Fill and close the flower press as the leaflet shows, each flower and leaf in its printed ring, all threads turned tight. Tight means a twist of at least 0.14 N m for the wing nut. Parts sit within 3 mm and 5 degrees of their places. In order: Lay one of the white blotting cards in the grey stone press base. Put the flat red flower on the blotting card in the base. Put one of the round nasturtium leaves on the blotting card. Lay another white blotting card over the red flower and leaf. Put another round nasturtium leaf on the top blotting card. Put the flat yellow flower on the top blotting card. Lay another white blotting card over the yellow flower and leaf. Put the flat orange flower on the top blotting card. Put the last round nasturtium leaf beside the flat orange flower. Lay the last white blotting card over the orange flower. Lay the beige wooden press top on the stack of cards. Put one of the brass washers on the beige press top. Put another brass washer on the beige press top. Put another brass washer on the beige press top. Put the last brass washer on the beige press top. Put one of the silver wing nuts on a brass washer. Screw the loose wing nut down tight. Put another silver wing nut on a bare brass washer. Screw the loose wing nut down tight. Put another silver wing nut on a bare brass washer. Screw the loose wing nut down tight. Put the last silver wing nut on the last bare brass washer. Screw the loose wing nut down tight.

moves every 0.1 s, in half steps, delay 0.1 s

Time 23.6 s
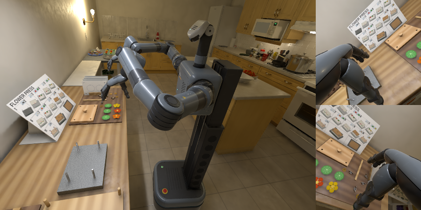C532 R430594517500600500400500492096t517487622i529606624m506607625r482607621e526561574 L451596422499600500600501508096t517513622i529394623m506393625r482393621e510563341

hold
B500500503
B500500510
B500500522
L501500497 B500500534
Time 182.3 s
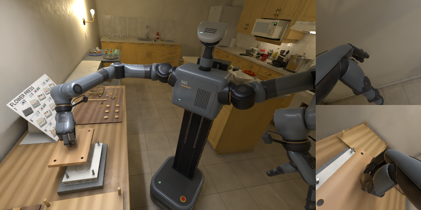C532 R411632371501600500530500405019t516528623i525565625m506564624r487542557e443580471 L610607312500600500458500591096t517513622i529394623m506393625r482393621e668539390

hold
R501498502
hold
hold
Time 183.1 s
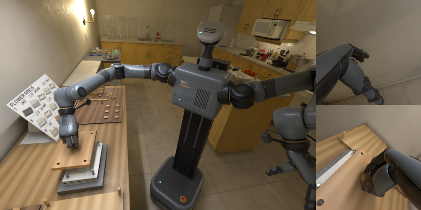C532 R416633369501600498530498405019t516528623i525565625m506564624r487542557e443581472 L609607312500600500458500591096t517513622i529394623m506393625r482393621e668539390

R538510482
R523518488
R509512496
hold
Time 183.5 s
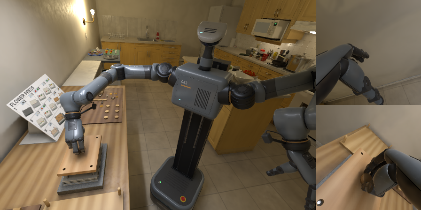C532 R423636365501600498530498405019t516528623i525565625m506564624r487542557e444582472 L610607312500600500458500591096t517513622i529394623m506393625r482393621e668540390

hold
hold
hold
hold
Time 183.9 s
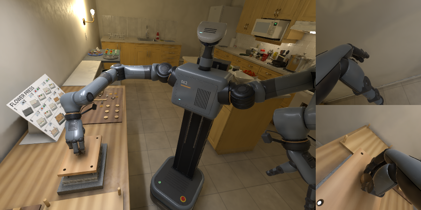C532 R423636365501600498530497405019t516528623i525565625m506564624r487542557e444583472 L610607312500600500458500591096t517513622i529394623m506393625r482393621e668539390

R502502499
R502504499
R502506499
R502504499
hold
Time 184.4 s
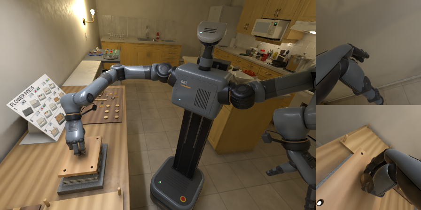C532 R423638365501600498530497405019t516528623i525565625m506564624r487542557e444583471 L610607312500600500458500591096t517513622i529394623m506393625r482393621e668539390

R501498502
hold
hold
Ri498480493m500485494r500501499
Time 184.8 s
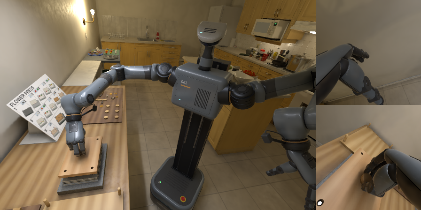C532 R423638365501600498530497405019t516528623i525565625m506564624r487542557e444583471 L610607312500600500458500591096t517513622i529394623m506393625r482393621e668539390

hold
hold
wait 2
R501508502t505531488i498481493
R500520500
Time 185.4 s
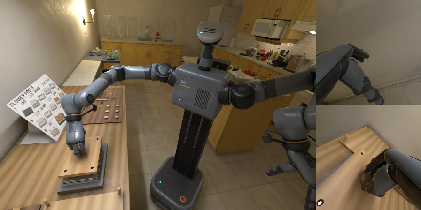C532 R423638365501600498530497405019t516528623i525565625m506564625r486543556e444583471 L610607312500600500458500591096t517513622i529394623m506393625r482393621e668539390

R500528500e501506497
R500526500e501506497
R501518502e501502502
R501512502
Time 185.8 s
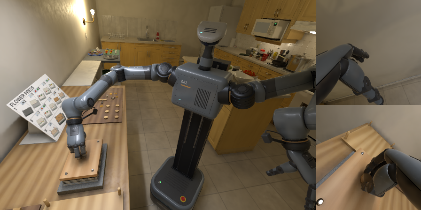C532 R423644365501600498530497405020t517528623i525565625m506563625r486543556e444585471 L610607312500600500458500591096t517513622i529394623m506393625r482393621e668539390

R500504500
R502500499
Rt505530488m500486494
hold
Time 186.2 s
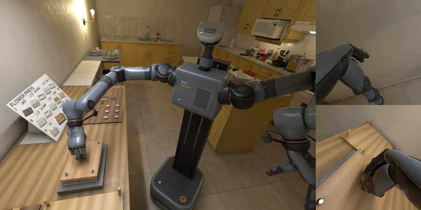C532 R423646365501600498530497405020t517528623i525565625m506563625r486543556e444586471 L610607312500600500458500591096t517513622i529394623m506393625r482393621e668540390

hold
R501500502t503523492i499485495m500490496
Rt501508498i500495499m500496499
R501498502t500499500i500501500m500501500
Rt500499500i500501500m500501500
Rt500499500i500502500m500502500
Rt500499500i500502500m500502500
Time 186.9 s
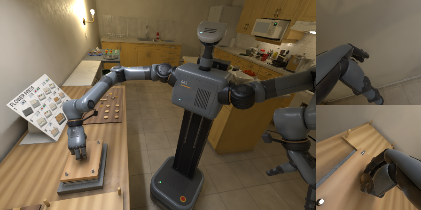C532 R423646365501600498530497405024t517525624i525567626m506565625r486543556e444585471 L610607312500600500458500591096t517513622i529394623m506393625r482393621e668540390

Rt500495500i501506500m500506500r500499502
Rt500493500i501507499m500509499r500499505
Rt500495500m500506499r500499505
Rt500498500r500499505
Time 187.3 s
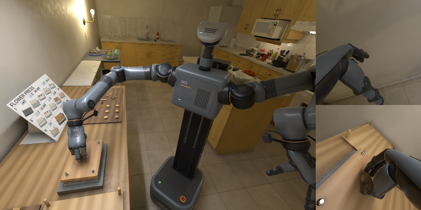C532 R423646365501600498530497405036t517520624i526573625m506573625r487542560e444585471 L610607312500600500458500591096t517513622i529394623m506393625r482393621e668540390

Rr500499505
Ri500499500r500499505
R500496500i500499500
R500482500
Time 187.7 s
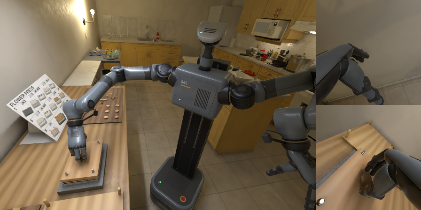C532 R423646365501600498530497405038t517519624i526574625m506574624r487541566e444585471 L610607312500600500458500591096t517513622i529394623m506393625r482393621e668540390

R500470500
R500466500
R500470500
R500482500
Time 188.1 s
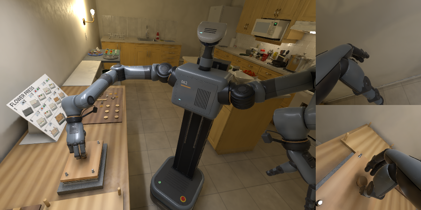C532 R423640365501600497530497405038t517519624i526574625m506574624r487540567e444584471 L610607312500600500458500591096t517513622i529394623m506393625r482393621e668540390

hold
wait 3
Ri500502500m500499500
Rt500493501i501509502m500491496
Rt500481501i502518502m500479481
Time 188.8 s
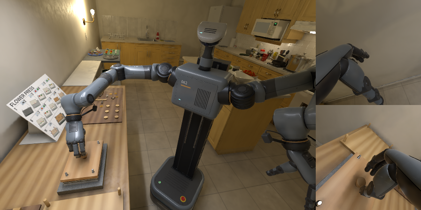C532 R423638365501600498530497405038t517519624i526574625m506574624r487540567e444583471 L610607312500600500458500591096t517513622i529394623m506393625r482393621e668540390

Rt500475499i502525499m500473462
Rt500476497i502521497m500482459
Rm500494474
Rm500499490
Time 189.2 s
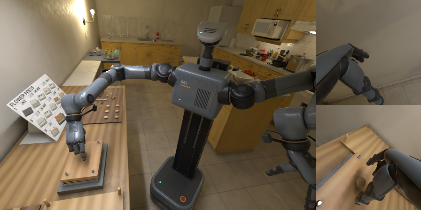C532 R423638365501600498530497405062t516494624i529601625m506545586r487540567e444583471 L610607312500600500458500591096t517513622i529394623m506393625r482393621e668540390

Rm500499497
hold
R500488500t500505501i499490501
R500468500t500511502i498485501
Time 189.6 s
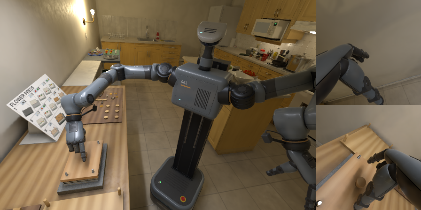C532 R423638365501600498530497405070t516487622i529604624m506544576r487540567e444583471 L610607312500600500458500591096t517513622i529394623m506393625r482393621e668540390

R500456500t501511502i499486498
R501456502t500511499i499488490
R500468500t500511493i499487485
R500486500t500511489i499489488
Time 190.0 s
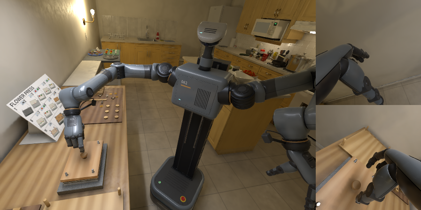C532 R423630365501600497530497405044t517502623i527583618m506543575r487540567e443580472 L610607312500600500458500591096t517513622i529394623m506393625r482393621e668540390

Rt500512486i499490494
R500500500t500511490i500498498
Rt500510495i500496500
Rt500502501i499494498m500500498r500500499
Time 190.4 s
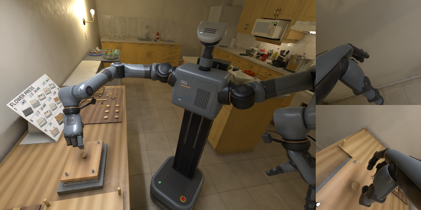C532 R423629365501600498530497405024t517518609i526573609m506543575r487540567e443580472 L610607312500600500458500591096t517513622i529394623m506393625r482393621e668540390

Rt500503499i500498500m500500499r500499500
Rt501506497i500495498m500500499r500500499e502524499
Rt500500499i500502501m500500501r500500501e504546500
R500502500t500499500e507556497
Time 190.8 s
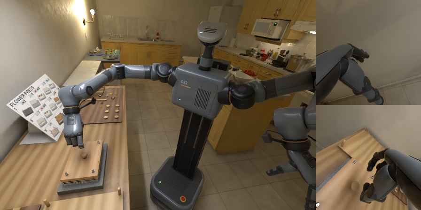C532 R423629365501600498531497405015t518524607i526568608m506544574r487540566e444581472 L610607312500600500458500591096t517513622i529394623m506393625r482393621e668539390

Re510558492
Re512558488
R500502500500500500500e515562485
Re516558482
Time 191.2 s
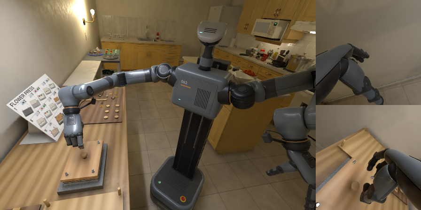C532 R423629365501600497530497405019t517521608i526571609m506543575r487540567e445594470 L610607312500600500458500591096t517513622i529394623m506393625r482393621e668539390

hold
hold
R501498502
hold
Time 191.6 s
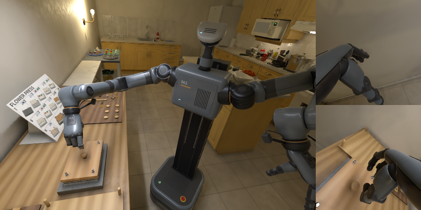C532 R423629365501600497530497405019t517521608i526571609m506544575r487540567e447601468 L610607312500600500458500591096t517513622i529394623m506393625r482393621e668540390

hold
R497480514500502500500
R492464534500506500500
R485480572500512500500
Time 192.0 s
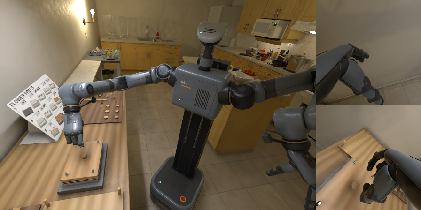C532 R423626367501600497529497404019t517521608i526571609m506544575r487540567e447600469 L610607312500600500458500591096t517513622i529394623m506393625r482393621e668540390

R480512606500516500500e514500600
R475526621500518500500
R474528624502520499500
R476528623502520499500
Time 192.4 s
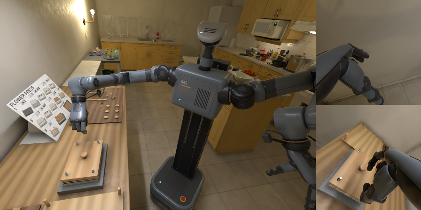C532 R418628389500600497517497402019t517521608i526571609m506544575r487540567e450599488 L610607312500600500458500591096t517513622i529394623m506393625r482393621e668540390

R477530620502520499500
R475530621502518499500
R473528622502518499500
R474530624502520499500
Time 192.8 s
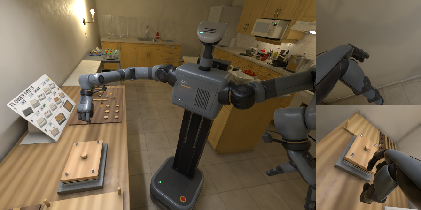C532 R413634415500600497503497400019t517521608i526571609m506544575r487540567e460597510 L610607312500600500458500591096t517513622i529394623m506393625r482393621e668540390

R474530624502520499500
R474530624504520498500
R474530624504520498500
R474530624502520499500
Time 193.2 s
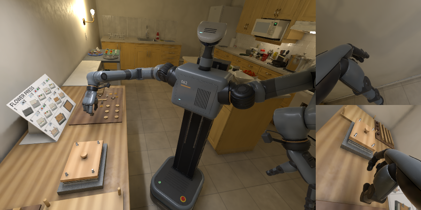C532 R408640441500600498489498401019t517521608i526571609m506544575r487540567e473602523 L610607312500600500458500591096t517513622i529394623m506393625r482393621e668540390

R472530625502520499500
R474530624502520499500
R474530624502520499500
R474530624502520499500
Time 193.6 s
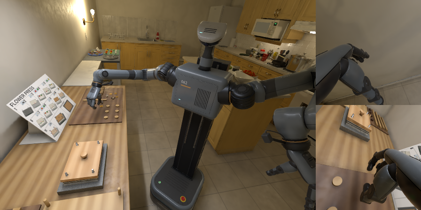C532 R402646468500600498474498403019t517521608i526571609m506544575r487540567e484605530 L610607312500600500458500591096t517513622i529394623m506393625r482393621e668540390

R476528623503520501500
R476528619503518501500
R477532611502518499500
R483538579502512499500e505500502
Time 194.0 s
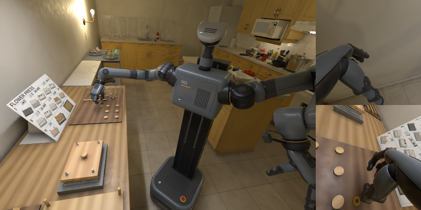C532 R397652494499600499461499408019t517521608i526571609m506544575r487540567e491607533 L610607312500600500458500591096t517513622i529394623m506393625r482393621e668540390

R491542541503506501500
R497528514t500501500
hold
hold
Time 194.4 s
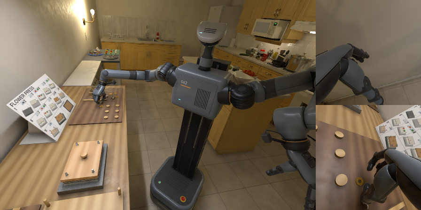C532 R395659502499600500457499410019t517522608i526571609m506544575r487540567e491608532 L610607312500600500458500591096t517513622i529394623m506393625r482393621e668540390

hold
hold
hold
hold
R497518499
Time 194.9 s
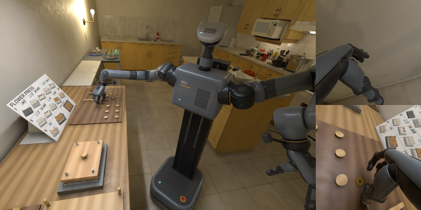C532 R395659502499600500457500410018t517522608i526571609m506544575r487540567e491608532 L610607312500600500458500591096t517513622i529394623m506393625r482393621e668540390

R497536499499502498500
R498542501
R498536501
R500526500
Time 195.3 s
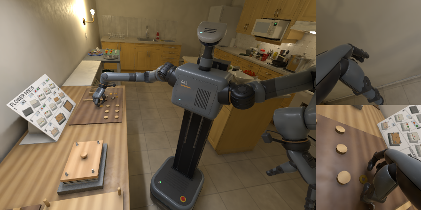C532 R395666502500600499456500410018t517522608i526571609m506544575r487540567e490610531 L610607312500600500458500591096t517513622i529394623m506393625r482393621e668540390

R500518500
hold
hold
hold
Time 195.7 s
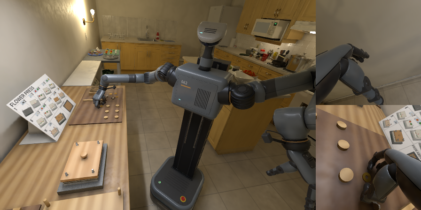C532 R394669502500600500456500410018t517522608i526571609m506544575r487540567e490612530 L610607312500600500458500591096t517513622i529394623m506393625r482393621e668540390

Rt500505500i500494500
R502502499t500511500i499489500
Rt500511500i499489500
Ri500495500
Rt500495499i500499499
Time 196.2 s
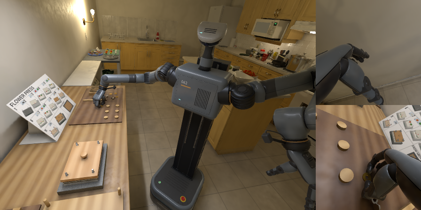C532 R395669502500600500456499410007t517529609i525563610m506544575r487540567e490612530 L610607312500600500458500591096t517513622i529394623m506393625r482393621e668540390

Rt501497498i500496497m500500498r500500498
Rt501498498m500500497r500500497
Rt501502499i500496499m500500497r500500497
Rm500500497r500500497
